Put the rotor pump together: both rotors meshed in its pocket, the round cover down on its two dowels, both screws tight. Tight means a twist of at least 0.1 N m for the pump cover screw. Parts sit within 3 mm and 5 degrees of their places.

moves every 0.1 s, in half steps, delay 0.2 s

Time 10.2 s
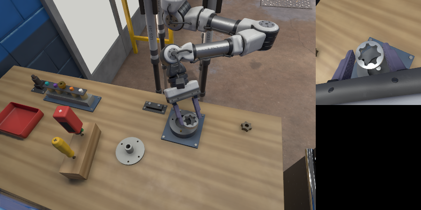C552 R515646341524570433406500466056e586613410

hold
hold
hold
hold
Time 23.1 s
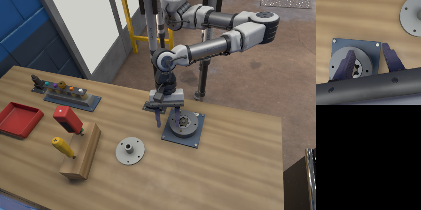C552 R494650339500588453400500499054e578602402

R445502477521470503500
R444502476522472506500
R444502476520472508500
R444504476520472508500
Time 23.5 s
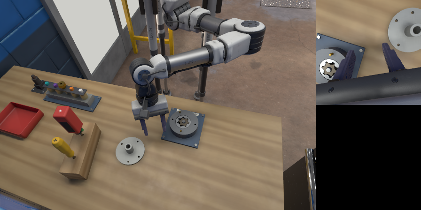C552 R482651334508595469403500477054e562600388

R442504477520472508500
R442506477520470510500
R445508477519470512500
R454514480515476511500
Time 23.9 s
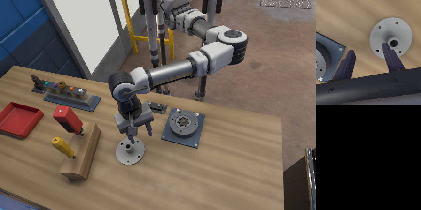C552 R470652329507599486409501458054e547601379

R462516485510480509500
R478512491506488505500
hold
R500500500
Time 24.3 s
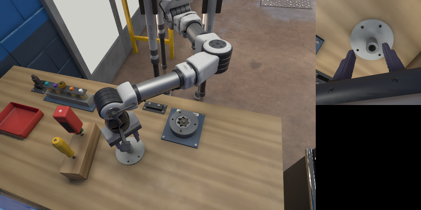C552 R460654325501600499419500441054e536605374

hold
R500502500
R499508501
R499516504
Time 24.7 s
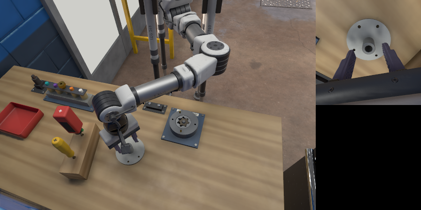C552 R459655325500600500420500440054e535606374

R500524503500500503500
R499530501500500503483
R500528500
R500524500
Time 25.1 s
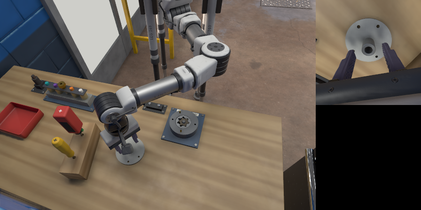C552 R459657325500600500420500440054e536607374

R500520500
R500516500
R500508500
hold
